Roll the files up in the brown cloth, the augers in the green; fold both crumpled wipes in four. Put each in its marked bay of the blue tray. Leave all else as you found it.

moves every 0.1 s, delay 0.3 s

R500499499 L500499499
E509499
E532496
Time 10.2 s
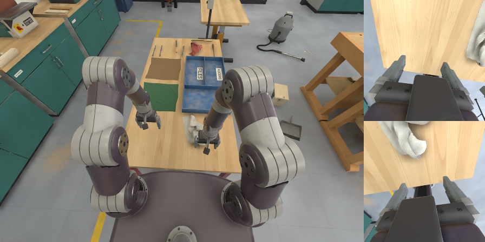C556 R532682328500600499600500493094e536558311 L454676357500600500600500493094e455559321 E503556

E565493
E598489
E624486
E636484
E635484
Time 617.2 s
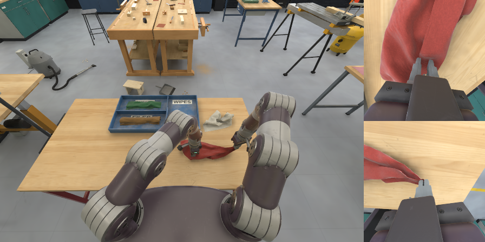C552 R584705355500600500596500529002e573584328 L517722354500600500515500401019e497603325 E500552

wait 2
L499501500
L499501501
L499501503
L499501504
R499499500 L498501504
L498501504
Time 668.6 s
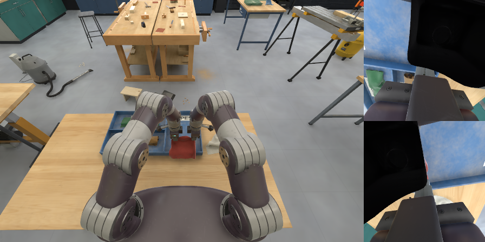C552 R519700368500600500500500600004e529585331 L489700369500600500500500400005e476585330 E500552

R500512511498500499500 L500511511498500501500
R500515514498500499500 L500515514498500501500
R500516515498500499500 L500517515499500501500
R500515515 L500516515499500501500
R501513513499500500500 L500514513499500501500
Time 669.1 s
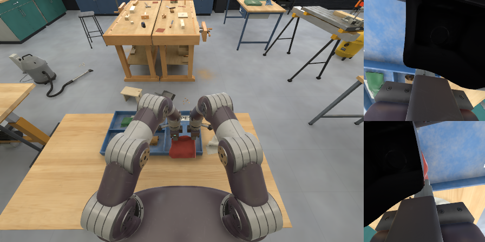C552 R519703372500600498500502600004e529590333 L489703372500600498500498400005e476590333 E500552

R501512512498500500500 L500512512498500500500
R500511511 L500510511
R500510510499500499500 L500510510498500500500
R500509510498500499500 L500509510498500501500
R500509510 L500509510
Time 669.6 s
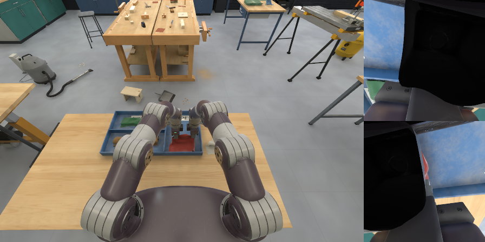C552 R520711379501600494500506600004e529604337 L489711379498600495500495400005e476605336 E500552

R500507508499500500500 L500508508499500500500
R500505505 L499505505
L499502502
R500501499500500500490
R500501499
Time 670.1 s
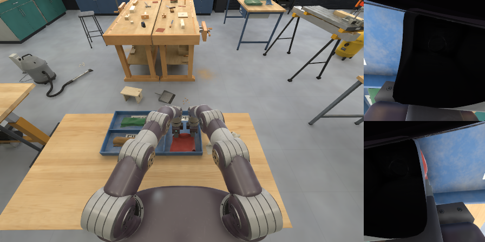C552 R520717385502599490500510599004e530616338 L489717386497600490500490400005e475618337 E500552

hold
hold
hold
R500501499501500500523 L499499499500500501521
R500500499
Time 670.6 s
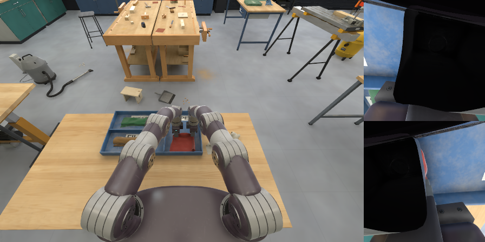C552 R520717387502599489500511599003e530619339 L489718387498600490500490400005e475621338 E500552

R500498500501500500500 L500498500501500500500
R500495501502500500500 L500495501502500499500
R500494503504500500500 L500493503504500499500
R500493505505500501500 L500492506506500498500
R500491509507500501500 L500492508506500498500
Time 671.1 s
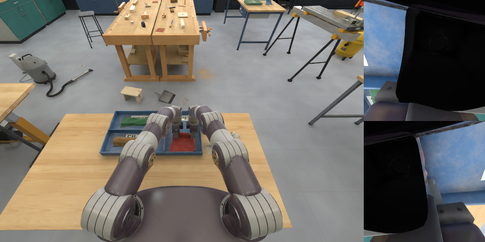C552 R520717387502600490501510600026e530618338 L489717387497600491500491400026e475620337 E500552

R500491510507500501500 L500491510506499498500
R500488511507500502500 L500488511507500498500
R500486511508500502500 L500486511508500498500
R500487508507500501500 L500487508507500499500
R500490505505500501500 L499490505505500499500
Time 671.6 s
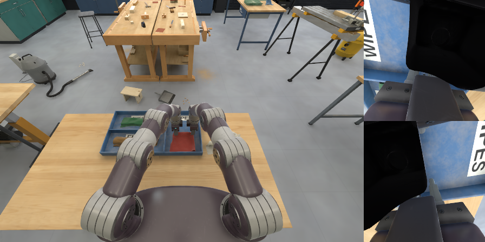C552 R520714391500600501500499600026e530612338 L489714392501600501500501400026e474614338 E500552

R500494503 L499494502
hold
hold
hold
hold
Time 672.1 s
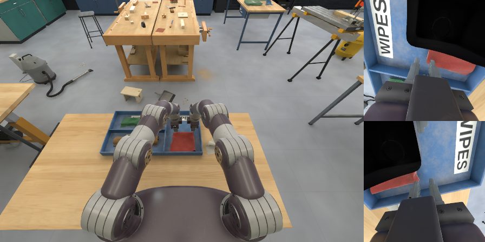C552 R520709395498599510501490599026e531606338 L488709395503599510500510401026e473607338 E500552

hold
hold
L501499498
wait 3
R501490494498500499500 L497490494498500501500
R504481488495500499500 L494481488495500501500
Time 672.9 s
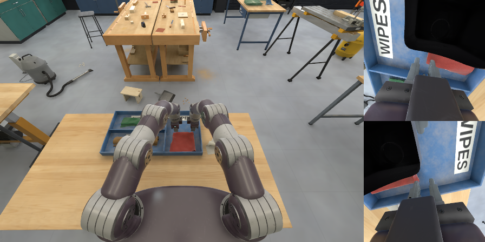C552 R520709395498599510501490599026e531606338 L489709395503599510500510400026e474607337 E500552

R509474482493500499500 L489474483494500501500
R515473478493500499500 L482473478493500502500
R522477477496500499500 L472477477
R527483477498500499500 L464483477
R529487477 L461487477
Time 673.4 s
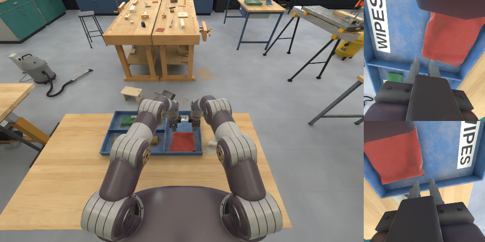C552 R522701390499600503500497600026e532599337 L485701390501600503500503400026e473600336 E500552

R530488477 L460488477
R531487477 L460487476
R530487477 L462487477
R524490481 L469490481
R517493487 L478493486
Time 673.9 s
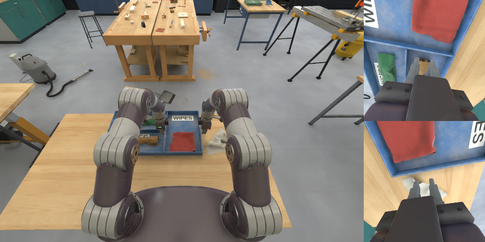C552 R537693378500600501500499600026e540584333 L466693378501600501500501400026e462583333 E500552

R509496493 L488496493
hold
R501499499
L500499499
hold
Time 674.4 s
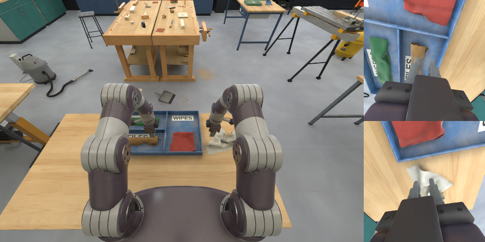C552 R546689371500600500500500600026e546576329 L454689371501600501500501400026e454575330 E500552

hold
B499496495
B498486482
B496471465
B493459450
B492451441
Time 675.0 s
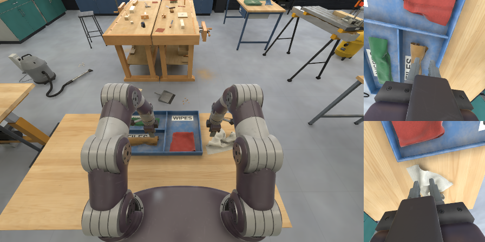C552 R547689371500600500501500600026e547576329 L454689371500600500500500400026e455575329 E500552

B491450439
B492455445
B494465456
B497479473
hold
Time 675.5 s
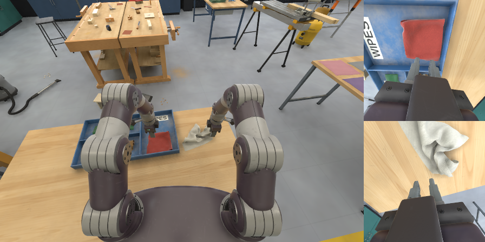C552 R546689371500600500501500600026e545576328 L454689371500600500499500400026e453575329 E500552

hold
hold
hold
hold
hold
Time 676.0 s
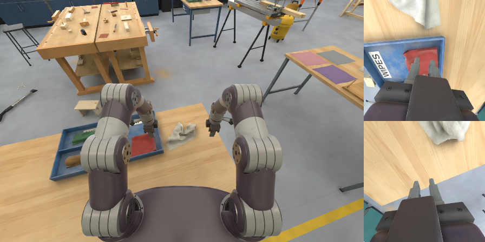C552 R545689371500600500500500600026e544576330 L453689371500600500500500400026e451575330 E500552

hold
hold
hold
hold
B501500503
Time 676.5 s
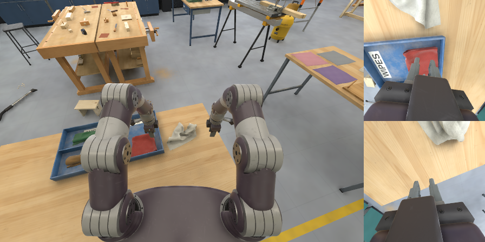C552 R546689371500600500500500600026e546576329 L454689371500600500500500400026e453575330 E500552

B507499515
B516497532
B525496548
B529496557
B529497558
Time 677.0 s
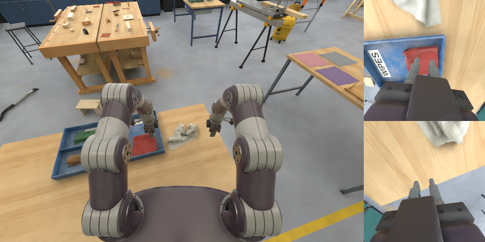C552 R546689372500600500500500600026e546576330 L454689372500600501500501400026e454575331 E500552

B526497552
B519497538
B509498520
hold
hold
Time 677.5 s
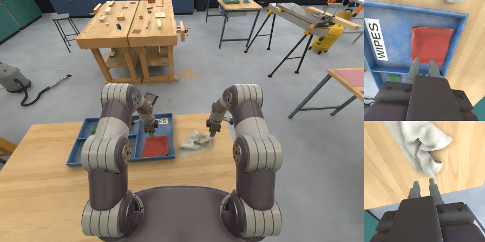C552 R546690370500600500500500600026e546576328 L454690371500600500500500400026e454575328 E500552

hold
hold
hold
hold
hold
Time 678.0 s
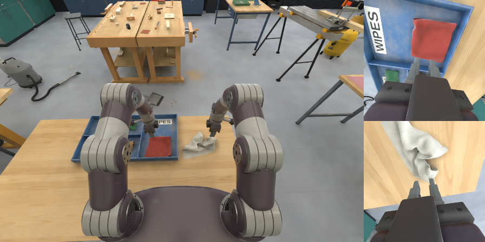C552 R546689371500600500500500600026e546576330 L454689371500600501500501400026e454575330 E500552

hold
hold
R498500501500497500500 L504501497500496500500
R497502504500495500500 L508502494500491500500
R495503506500492500500 L513503491500487500500
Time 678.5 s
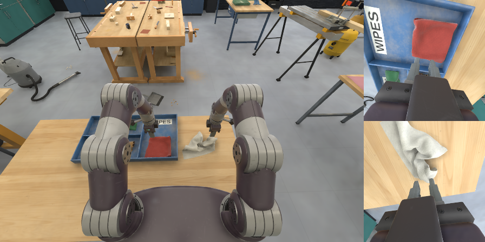C552 R546689371500600500500500600026e546576329 L454689371500600500500500400026e454575329 E500552

R494504506500489500500 L517504489500483500500
R493504507500488500500 L518505488500481500500
R493504508500488500500 L518506487500481500500
R493504508501488500500 L519506487500482500500
R493504508501488500500 L519505488500482500500
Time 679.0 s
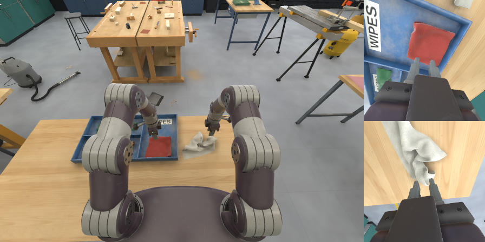C552 R545691374500600500489500599026e545579331 L459691368500600500518500402026e457575329 E500552

R493504507500488500500 L518505487499481500500
R493504508500489500500 L518505487499481500500
R492505508500489500500 L518506488500481499500
R493505508501488500500 L518506488500482499500
R494505507501488500500 L519506489500482500500
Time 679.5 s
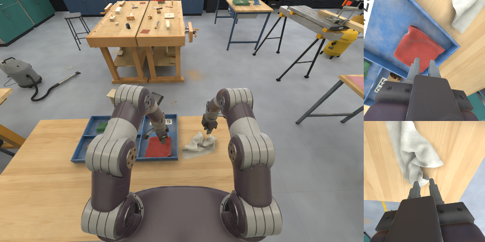C552 R541693379500600500466500594026e543584333 L469694362499600500551500414026e464576328 E500552

R495507507500489500500 L519507490500481500500
R495508507500489500500 L519508491500481500500
R495508507501489500500 L520508492500481500500
R495507507501489500500 L520508492500482500500
R496508507500489500500 L520508492500482499500
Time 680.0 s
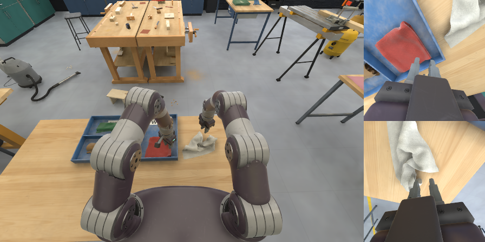C552 R538696383500600500448500586026e541590335 L479698357500600500576500435026e472578326 E500552

R496508507500489500500 L520508492500481499500
R495508507501489500500 L520508492500481500500
R495508507501489500500 L520508492500482500500
R496508506500490500500 L520508492500482499500
R496508507500490500500 L520508492500481499500
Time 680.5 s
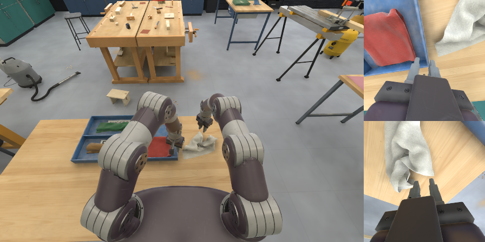C552 R535701387500600499432501573026e539597338 L490703352500600500594500465026e480582325 E500552

R495508507501489500500 L519508492500482500500
R496506505501491500500 L516506494501485500500
R497503504501494500500 L511504495501489500500
R498502501 L505502497
L501500498500499499500
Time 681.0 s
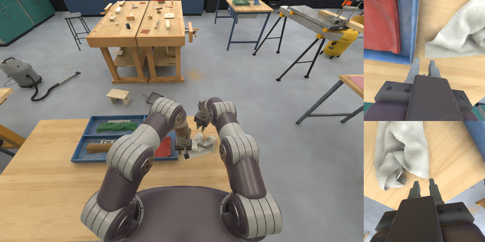C552 R533707392500600499417500556026e538605339 L502708348500600500600500503026e488587323 E500552

R499499499500500500500
hold
hold
R500499498
hold
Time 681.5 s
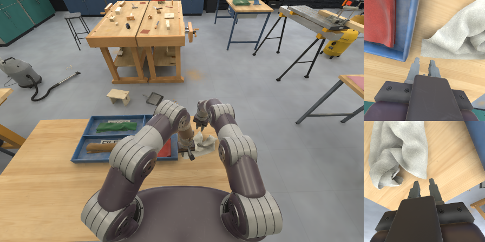C552 R532708393500600500414500551026e537608339 L505709347500600500599500513026e490588322 E500552

L500499500
hold
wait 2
R500505498500501500505 L499505500500499500500
R499511497500503500500 L498511501500498500500
R499518495500505500500 L498518502500496500500
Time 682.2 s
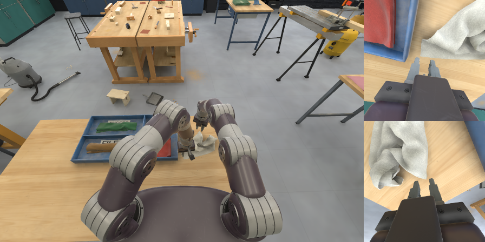C552 R532708393500600500414500551026e538608339 L505709347500600500599500513026e490588322 E500552

R498522495500506500500 L499521504500495500500
R499521495500506500500 L499520503
R499516497501504500500 L499515501500498500500
R499511497 L499510500
R499507498 L499507499
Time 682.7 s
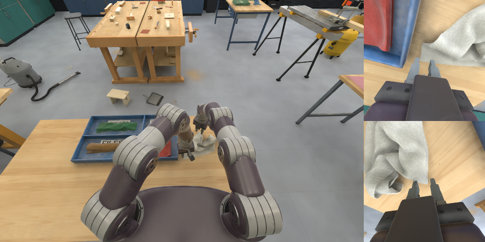C552 R532716392500600499418500557031e537614339 L504717349500600500598500518026e491595325 E500552

R500505499 L499504499
R500503499 L499503499
R500502499
hold
hold
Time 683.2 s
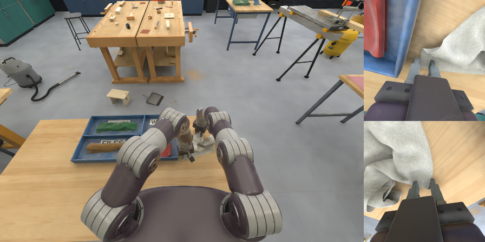C552 R531722391500600500420500559032e537619339 L504723349500600499598500520026e491601326 E500552

hold
R500502499500500500497 L499501499500500500497
hold
R499502499500500500497 L499501499500500501497
hold
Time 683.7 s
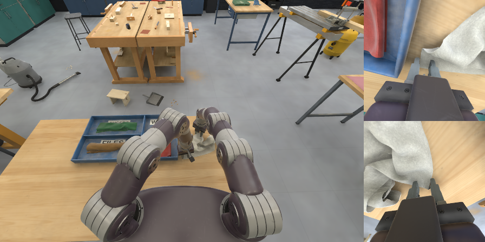C552 R532722392500600500420500559031e537620340 L504723350500600500598500520026e491601326 E500552

R499502499501500501497 L499501499500500500497
hold
R499502499500500500497 L499501499500500500497
hold
R499502499500500500497 L499501499500500500497
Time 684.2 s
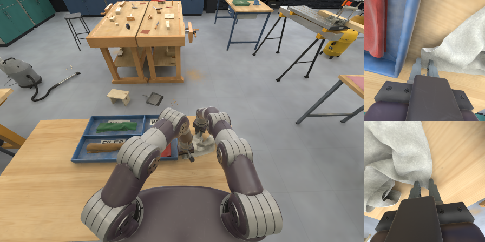C552 R532722392500600500420500560024e537620340 L504723350500600500598500520020e491601326 E500552

hold
R500502499501500501497 L499501499500500500497
hold
R499502499500500500497 L499501499500500501497
hold
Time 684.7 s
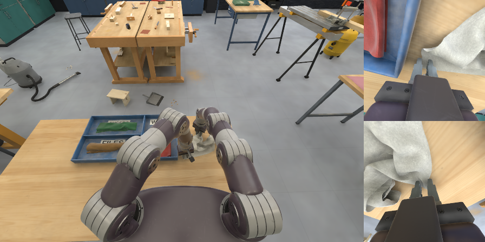C552 R531722392500600499420501560017e537620340 L504723350500600500598500520013e491601326 E500552

R499502499500500500497 L500501499500500500497
hold
R500502499501500500497 L499501499500500500497
hold
R500502499500500500497
